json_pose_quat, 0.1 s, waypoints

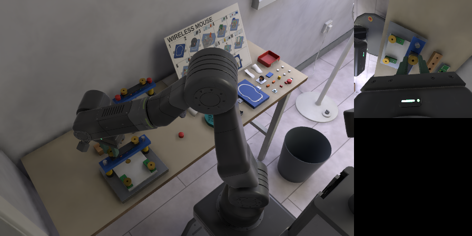R 430 266 142, 0 0 -100, 86 51 0, 27. Base. Camera -125 396 945, 51 -38 -77, -62 -79 -2
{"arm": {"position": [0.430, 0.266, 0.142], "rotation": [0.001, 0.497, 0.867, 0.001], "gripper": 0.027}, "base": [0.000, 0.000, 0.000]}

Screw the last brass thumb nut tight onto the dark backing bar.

{"arm": {"position": [0.430, 0.266, 0.136], "rotation": [0.000, 0.500, 0.866, 0.001], "gripper": 0.000}, "base": [0.000, 0.000, -0.001]}
